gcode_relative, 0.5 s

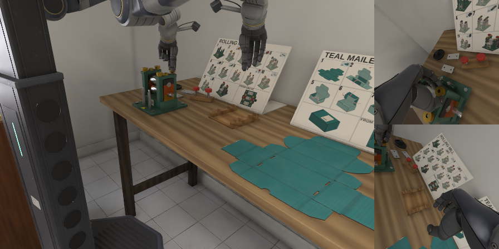R 375 -374 247, 0 0 -100, 94 35 0, 44, tips 15 17 124, 22 76 126, 4 76 126, -13 76 121, -27 78 109. L 440 -23 179, 0 0 -100, -75 -66 0, 23, tips 15 -27 125, 24 -66 126, 6 -65 126, -10 -41 66, -22 -39 59. Base. Camera -405 -717 411, 74 54 -41, 59 -81 0

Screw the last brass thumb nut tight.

T2 G91 G1 X0.0 Y0.0 Z0.0 A0.0 B0.0 C0.0 S3.4
T2 M100 (thumb) 0.9 -14.3 -4.1
T2 M100 (index) -0.7 7.9 -2.2
T2 M100 (middle) 0.0 7.2 -3.1
T2 M100 (ring) 0.0 0.3 -3.5
T2 M100 (little) 0.8 0.0 -3.0
